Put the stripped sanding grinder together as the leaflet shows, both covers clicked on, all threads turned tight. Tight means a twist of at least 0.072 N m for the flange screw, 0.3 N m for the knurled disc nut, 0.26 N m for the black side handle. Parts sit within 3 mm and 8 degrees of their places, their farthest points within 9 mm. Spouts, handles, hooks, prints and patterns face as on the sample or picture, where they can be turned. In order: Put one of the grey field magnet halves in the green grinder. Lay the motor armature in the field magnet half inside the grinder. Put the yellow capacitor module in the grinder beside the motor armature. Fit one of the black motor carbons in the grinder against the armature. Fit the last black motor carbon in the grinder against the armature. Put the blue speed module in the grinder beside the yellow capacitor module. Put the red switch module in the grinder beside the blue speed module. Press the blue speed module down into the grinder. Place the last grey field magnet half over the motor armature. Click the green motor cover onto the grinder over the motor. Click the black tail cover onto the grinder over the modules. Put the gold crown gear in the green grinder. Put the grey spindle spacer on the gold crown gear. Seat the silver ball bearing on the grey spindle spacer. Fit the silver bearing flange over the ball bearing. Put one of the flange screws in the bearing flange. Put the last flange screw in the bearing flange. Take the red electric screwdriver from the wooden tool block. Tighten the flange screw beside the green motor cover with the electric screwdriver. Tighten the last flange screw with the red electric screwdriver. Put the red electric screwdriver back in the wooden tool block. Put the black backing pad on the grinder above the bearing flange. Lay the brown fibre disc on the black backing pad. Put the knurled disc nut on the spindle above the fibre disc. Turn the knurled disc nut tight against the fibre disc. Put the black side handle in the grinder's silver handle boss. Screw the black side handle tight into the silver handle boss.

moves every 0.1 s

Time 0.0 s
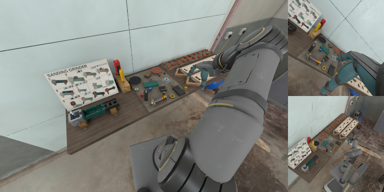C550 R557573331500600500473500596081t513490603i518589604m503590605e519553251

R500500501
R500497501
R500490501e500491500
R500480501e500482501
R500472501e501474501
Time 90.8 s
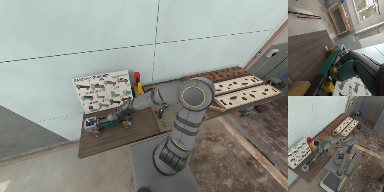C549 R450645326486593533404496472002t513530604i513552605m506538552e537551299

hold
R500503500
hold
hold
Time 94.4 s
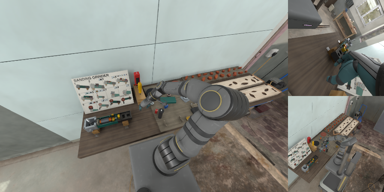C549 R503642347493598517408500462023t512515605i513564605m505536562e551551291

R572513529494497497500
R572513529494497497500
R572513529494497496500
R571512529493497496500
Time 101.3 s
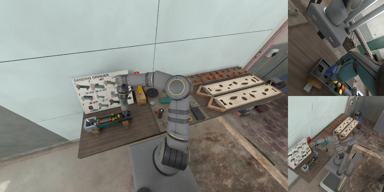C549 R467637336480598510518513403010t513525604i513558605m505537553e534564319

R489513496501487502500
R495510499500492502500
R498506500500496501500
hold
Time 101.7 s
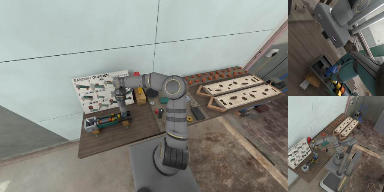C549 R465641335478597508527514405010t513525604i513558605m505537553e531567321

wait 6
R502499500
hold
hold
hold
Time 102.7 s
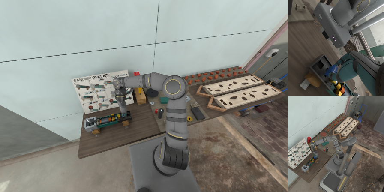C549 R465641335478597508527514405010t513525604i513558605m505537553e531567321

hold
R501503501
R501505501
R501506501
R501505501499501500500
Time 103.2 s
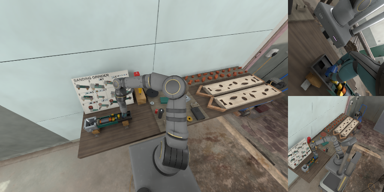C549 R465642335478597508527514405010t513525604i513558605m505537553e531567322

R502503501
R504502501
R504501500500500500500
R503501498500500499500
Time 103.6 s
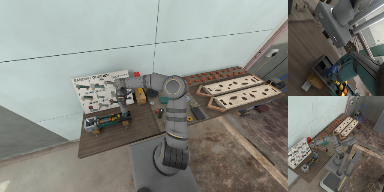C549 R466643336478597508526514405010t513525604i513557605m505537553e532567322

R499501498498500492500
R495503500496501484500
R492504502495501478500
R491505503495501477500
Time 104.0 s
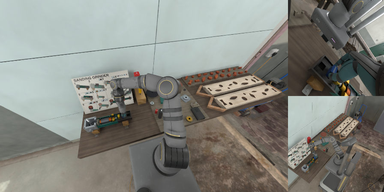C549 R465643335493600504527506404010t513525604i513557605m505537553e526570324

R493506502496501483500
R495508502
R498508501
R500506501
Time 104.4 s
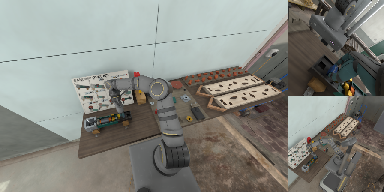C549 R464645336505600501527500404010t512525604i513557605m505537553e519575326

hold
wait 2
R501500500
hold
hold
